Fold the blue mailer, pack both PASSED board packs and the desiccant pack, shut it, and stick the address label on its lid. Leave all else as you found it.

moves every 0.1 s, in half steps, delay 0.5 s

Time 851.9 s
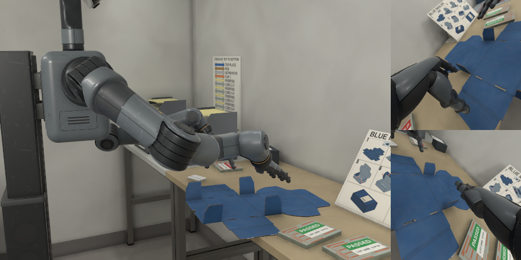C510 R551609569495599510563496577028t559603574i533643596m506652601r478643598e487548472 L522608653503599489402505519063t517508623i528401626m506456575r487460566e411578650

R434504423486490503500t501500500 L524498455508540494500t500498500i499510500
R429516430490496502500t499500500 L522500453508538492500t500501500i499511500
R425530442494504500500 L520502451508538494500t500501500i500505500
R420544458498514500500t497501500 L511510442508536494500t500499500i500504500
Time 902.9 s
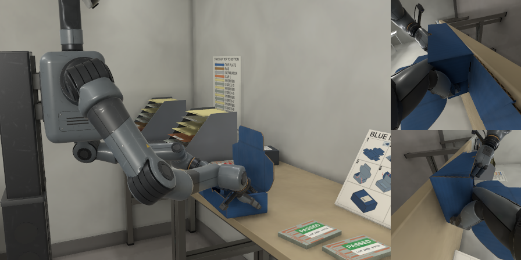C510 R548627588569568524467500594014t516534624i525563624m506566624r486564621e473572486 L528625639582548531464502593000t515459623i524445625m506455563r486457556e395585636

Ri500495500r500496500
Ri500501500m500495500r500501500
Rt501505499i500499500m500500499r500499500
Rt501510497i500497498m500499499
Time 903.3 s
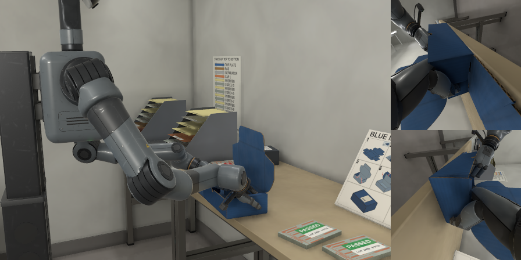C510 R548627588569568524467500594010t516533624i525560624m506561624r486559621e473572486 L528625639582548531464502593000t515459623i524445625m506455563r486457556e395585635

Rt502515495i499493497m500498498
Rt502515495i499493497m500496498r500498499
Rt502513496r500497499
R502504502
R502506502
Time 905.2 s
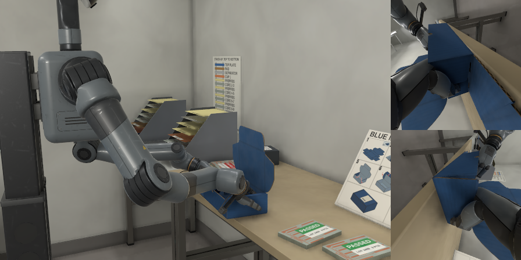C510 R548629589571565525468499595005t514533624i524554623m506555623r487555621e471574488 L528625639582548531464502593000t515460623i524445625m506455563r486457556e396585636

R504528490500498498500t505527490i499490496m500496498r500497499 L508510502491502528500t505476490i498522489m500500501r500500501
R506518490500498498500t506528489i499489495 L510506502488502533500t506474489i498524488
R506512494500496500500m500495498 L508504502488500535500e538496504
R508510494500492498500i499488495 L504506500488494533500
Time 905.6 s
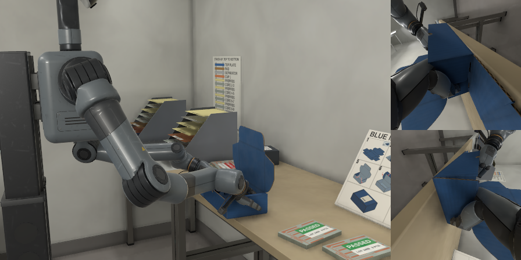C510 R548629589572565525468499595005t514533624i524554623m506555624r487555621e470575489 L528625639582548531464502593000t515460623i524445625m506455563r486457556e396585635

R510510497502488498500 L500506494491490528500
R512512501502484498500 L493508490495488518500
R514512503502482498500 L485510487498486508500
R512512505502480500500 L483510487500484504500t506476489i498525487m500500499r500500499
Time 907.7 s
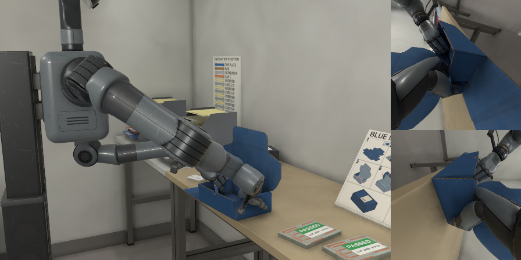C510 R552629589563568538448500585008t514532624i524556624m506556624r487556621e494550487 L522625636554576535444501583000t514460623i524443626m506455563r486457556e397587628

R472476539496532538500t502498499i500504499m500502500 L416476504486476509500t501503500m500500505r500500504e431496487
R474486541496532538500t501502501i500499501 L410506504479464513500m500501504r500500503e423492474
R478502541494534536500t499504501i500496501 L412522502475458513500e423488470
R482518541490534536500i500495501 L414524500475458515500e428486464
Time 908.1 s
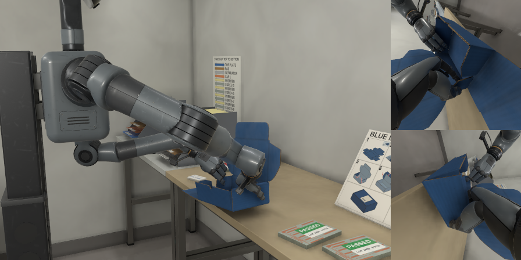C510 R548617587552580532448500586025t515524624i525567625m506565624r486563621e498539483 L521616636554576535444501583005t515468623i525436625m506456566r487459559e397587629

R484538543488534535500t501504500 L416524502475460515500m500500501e431482471
R486560545490532534500t503503500 L416526502475460515500e432480465
R484594535493520526500t505508501 L418528504475460515500e433476471
R485628521497508516500t510515501 L422532506475460515500e438472467
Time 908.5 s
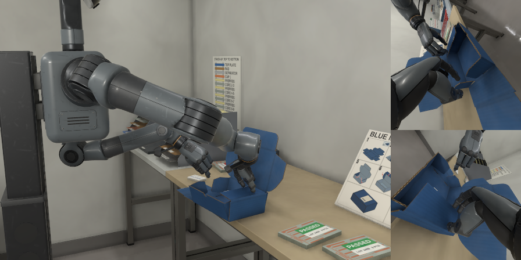C510 R542611594533592520469491595038t518519623i526576624m506571624r485571621e500538487 L504611636543583535431505572012t516474623i525433625m506456573r487460566e383586625

R512508509502500502500t515515501i500504500m500504501r500504500 L522504505502506500500e508504502 B500500500
Rt514518500 Le537518518
Rt511513499
R500508496t505507499i500502500 L500500498
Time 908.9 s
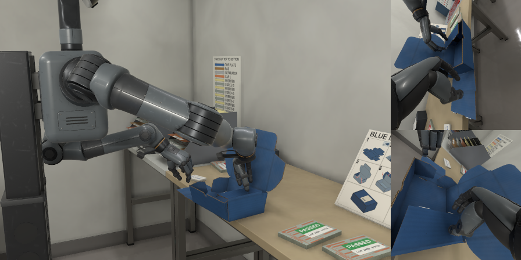C510 R539613603514599507496494600043t509511623i526571625m506571624r485571621e502541499 L483616635524593529412508546012t517474623i525433625m506456575r487460566e367582618

Rt503504500r500501500
Rt501500500
R502508502t500497500 L504498502t500503500i500497500
R502508500t499496500 L506466504t500506500i501494500
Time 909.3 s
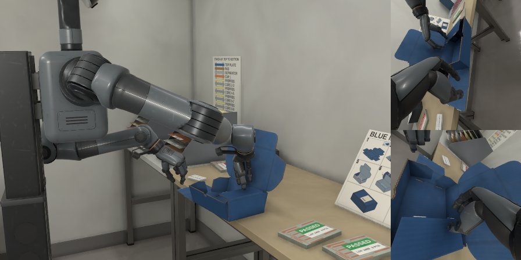C510 R539613605512599502498498600036t519521624i526573625m506574625r485574621e503541502 L481617636520594526409508541013t517474623i525434625m506456575r487460566e365581617

Rt497495501 L510432504500502500500
Rt496494501 L538428506502516500500
Rt496493501 L570444507502532500500
Rt496493501 L594470509502542502500e606512587
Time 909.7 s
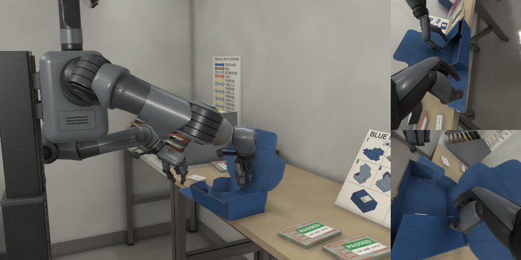C510 R539614605512599504498496600032t522527623i526575625m506575625r485575621e502541501 L481617636520594526409508541013t517474623i525434625m506456575r487460566e365581617

Rt496492501 L606494505502550502500e616502584
Rt496492500 L610504505502552500500e618490578
Rt497493500 L604508507502550500500e613478566
Rt497493500 L576526506502538500500e580480538
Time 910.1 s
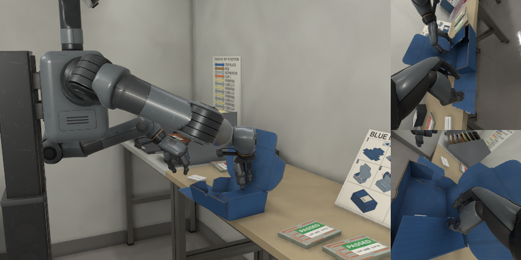C510 R539613605512599504498496600034t520524623i526575625m506575625r485576621e502541501 L484606636522594526411508546021t517480623i526428625m506456575r487460566e370583623

Rt497493500 L544546502502522500500
L518538499
L504514498
Rt499495501
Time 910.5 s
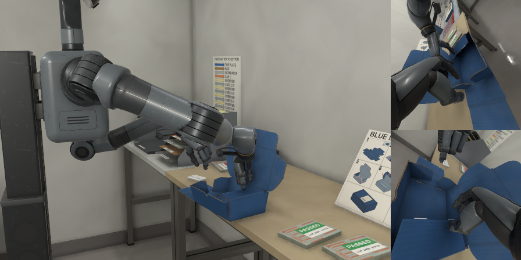C510 R539613606512599504499496600038t518521624i526575625m506575625r485576621e502541501 L506603637529594519433505574021t517480623i526428625m506456575r487460566e394583641

hold
Rt501496501
hold
L504502500
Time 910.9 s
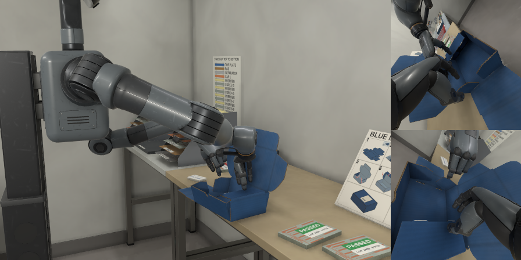C510 R539613606512599504499496600041t516518623i526575625m506575625r485576621e502541501 L518609638531594515448504586021t517480623i526428625m506456575r487460566e406580646

Rt501496501 L504502498500502500500
hold
Rt501496501
hold
Rt501496500
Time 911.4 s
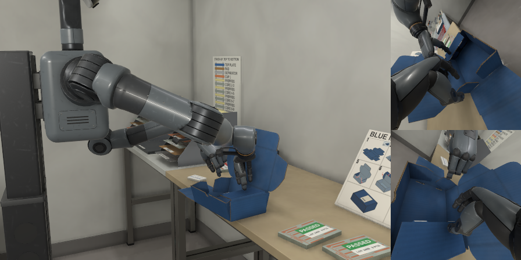C510 R539613606512599504499496600041t515517623i526575625m506575625r485576621e502541501 L517609638532594515448504585021t517480623i526428625m506456575r487460566e406581646

L504508498500498500500t500496500i499504500
Rt502496500 L510520493498496500500
L513530489498494500500i500504500
L506534494t500497500i500504500
L502532498i500504500
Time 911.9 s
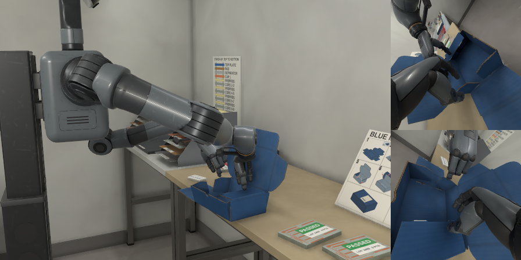C510 R539613606512599504498496600040t516518624i526575625m506575625r485576621e502541501 L518609638532594514449504586021t517480623i526428625m506456575r487460566e406580646

L500526500t500497500i500504500
L500520500i500504500
L500514500t500497500i500504500
Lt500497500i500505500
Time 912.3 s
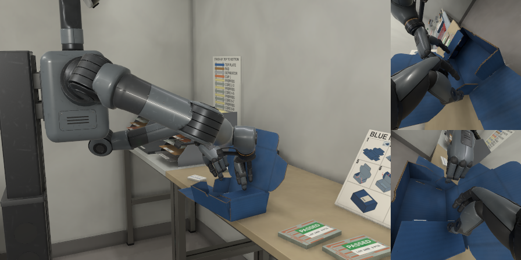C510 R539613606512599504498496600040t517518624i526575625m506575625r485576621e502541501 L519614636531594514446505584016t517476623i525432625m506456575r487460566e407581644

L502502498i500505500
R491494490 L500502500t500497500i500505500
R471462479502504500500 L500502500t500497501i500505500
R447448471508512500500 Lt500497501i500505500
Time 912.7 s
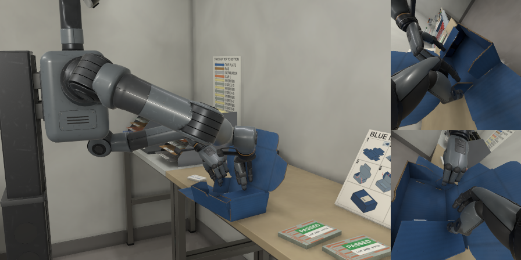C510 R539613606512599504498496600040t517518623i526575625m506575625r485576621e502541501 L519619636531594515446505584010t517474623i525437625m506456575r487460566e406582643

R421466468516526503500t500501500 Lt500496500i500505500
R401488469522538505500t499503500 Lt500494500i500505500
R397502471526544505500 Lt500494500
R401508473528546503500t499503500 L500502500500502500500t500495500
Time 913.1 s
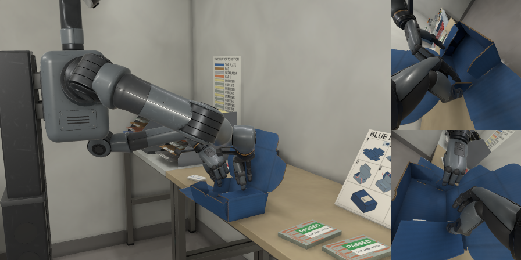C510 R538612604512599504499496600043t518515624i526575625m506575625r485576621e502541500 L519620636531594514446505584005t517470623i524442625m506456575r487460566e406582643

R403512475526546501500 L502504502502504498500t500494500
R407518481524546499500 L504506502504506496500t500496499i499506498
R414528492522546495500 L508510502504510496500t501490496i499513495m500500497r500500498
R426538502521548489500 L512512505502512496500t502489495i499513494r500500497
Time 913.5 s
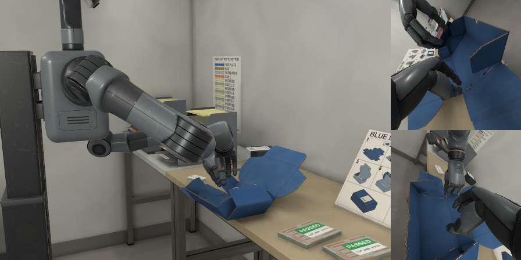C510 R520605598512598514521484597043t517516624i526575625m506575625r485576621e494547484 L519620636531594514446505584000t517466624i524448625m506456575r487460566e406582643

R433546509519548485500 L514512507502512496500t501494498i500503498m500500497
R445558513515542485500e335530560 L514512509502512494500t502493498i500504498m500500497r500500497
R463580518513534487500e401514555 L514512507504512494500t503489497i499508497m500500497r500500497
R483596519511524489500e464510546 L512514505504510496500m500500497
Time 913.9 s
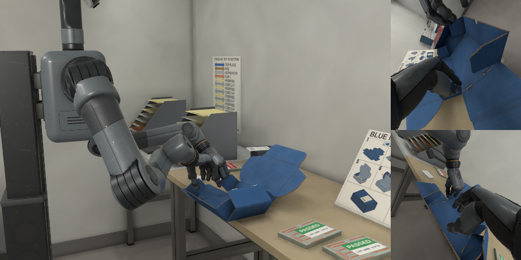C510 R500608595518594527551467579041t517518624i526575625m506575625r485576621e464571475 L520621636534593515449504586000t517461624i524451625m506456575r487460566e406581644

R503592516508512490500 L508516500502508496500m500500497r500500497
R511570513506506494500 L504514500t504496499i500504498m500500497
R508534504 L500514498502502498500t503498500i500501500m500500499r500499499
R502508502500500500500 L498512498t504497499i500502499m500500502r500499502
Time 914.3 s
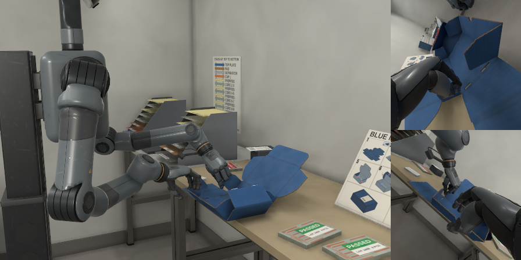C510 R487618597538588530569452553040t517518624i526575625m506575625r485576621e425583484 L523623638539591514458504591000t515459623i524452624m506456571r487460563e409580646

R498500500 L496510500t504495499m500500503r500500503
L498506500m500500504r500500503
L502504500t504491498i500504498m500500502
L502502500t504493498i500502499m500501500r500500501
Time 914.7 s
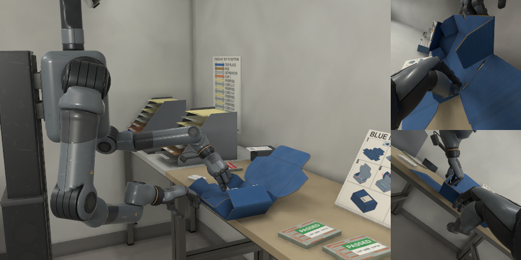C510 R488635600546583531571445544040t517518624i526575625m506575625r485576621e424586492 L525626638541590513462504593000t514459623i523453624m506456567r487460559e411580646

Lt503497499i500498500m500500499r500500499
Lt502500500i500496502m500500501r500500501
Lm500500502r500500502
Lt502499500m500500503r500501503
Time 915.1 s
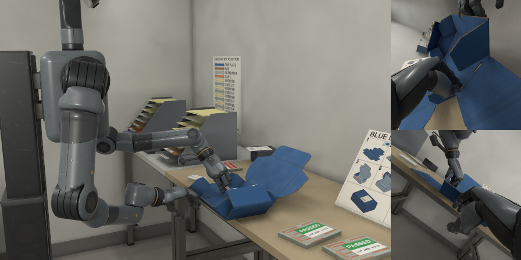C510 R488635600546583531571445544040t517518624i526575625m506575625r485576621e425586492 L524628638542590514463503593000t514461623i523454623m506456570r487459562e410580646

R500500498 L500498500t502496499i500502499m500500501r500500501
R498500498 L498498502t502494498i500505498m500500499r500500499
Lt502488496i499511495m500500497r500500497
L500500500t502497499i500502499m500500497r500500497
